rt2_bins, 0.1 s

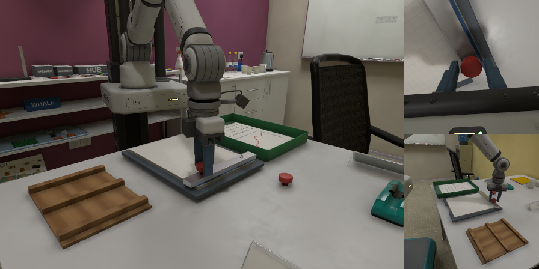R 712 -37 59, 0 1 -100, 99 -11 0, 41. Base. Camera 1188 -300 318, -83 45 -32, 47 88 1

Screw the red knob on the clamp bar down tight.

0 128 128 128 128 128 172 160 128 128 128
